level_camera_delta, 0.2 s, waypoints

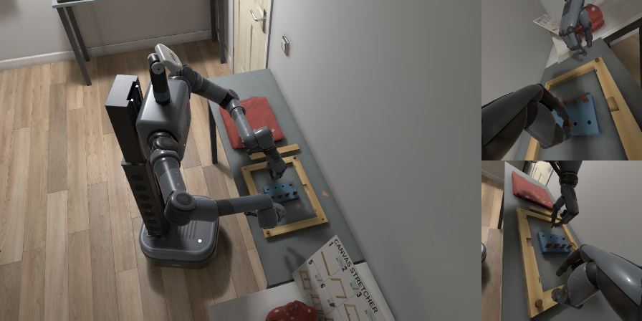R 159 1472 807, 0 100 2, 50 -2 87, 13, tips 16 26 124, 25 66 125, 6 44 75, -13 40 66. L 181 1483 1037, 1 100 0, -66 1 75, 4, tips 16 -29 123, 24 -54 125, 6 -45 63, -13 -42 57. Base. Camera 1575, 1 79 61, 100 -2 0

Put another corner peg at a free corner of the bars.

R500500501500500500499t500500500i500500500m500500500r500500500 L460494530500517501496t502493498i499509496m500500500r500501501 B500500500
